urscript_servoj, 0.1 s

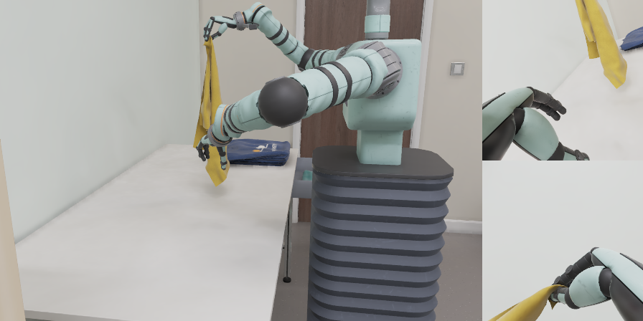R joints 54 73 -15 112 79 -68 52, 538 -269 1376, 59 17 -79, 75 22 62, 0, tips 11 35 104, 18 39 104, 3 38 105. L joints 56 67 -72 119 59 -29 58, 431 111 1039, -1 -38 -92, -81 54 -22, 58, tips 12 -4 105, 18 -75 105, 3 -75 105. Torso joints 375. Base. Camera 157 1303 1359, 16 -95 -25, -99 -16 0
servoj([0.9373, 1.2814, -0.2671, 1.9600, 1.3731, -1.1872, 0.9069]) # right
rq_move(255) # right
set_thumb([0.011, 0.035, 0.104]) # right
set_index([0.018, 0.039, 0.104]) # right
set_middle([0.003, 0.038, 0.105]) # right
servoj([0.9766, 1.1772, -1.2632, 2.0688, 1.0307, -0.5101, 1.0040]) # left
rq_move(71) # left
set_thumb([0.012, -0.004, 0.105]) # left
set_index([0.018, -0.075, 0.105]) # left
set_middle([0.003, -0.075, 0.105]) # left
set_torso([0.375])
set_base([0.000, 0.000, 0.0000])

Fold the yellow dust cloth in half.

servoj([0.9581, 1.2561, -0.2760, 1.9389, 1.4227, -1.1598, 0.8314]) # right
set_thumb([0.019, 0.074, 0.077]) # right
set_index([0.013, 0.014, 0.087]) # right
set_middle([0.005, 0.024, 0.095]) # right
servoj([0.8611, 1.1708, -1.1744, 2.0577, 0.9264, -0.4661, 1.0974]) # left
rq_move(70) # left
set_base([0.000, 0.000, -0.0004])
